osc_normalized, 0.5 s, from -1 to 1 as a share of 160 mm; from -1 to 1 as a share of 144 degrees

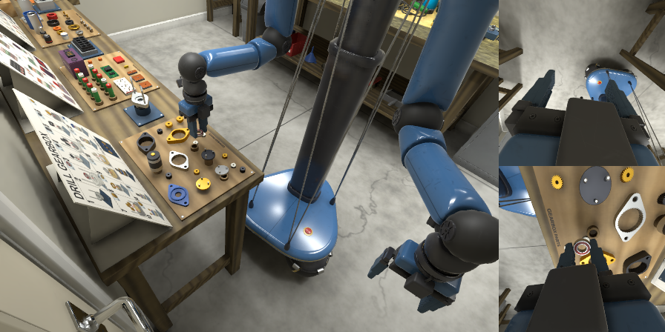R 369 -271 873, 0 1 -100, 100 -8 0, 30. L 476 404 924, 0 0 -100, 0 -100 0, 94. Base. Camera 832 242 1484, -56 -36 -75, -61 79 7

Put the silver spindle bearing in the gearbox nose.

[0.033, -0.771, 0.358, 0.000, 0.000, 0.005, 0.60, 0.000, 0.000, 0.000, 0.000, 0.000, 0.000, -1.00, 0.000, 0.000, 0.000]
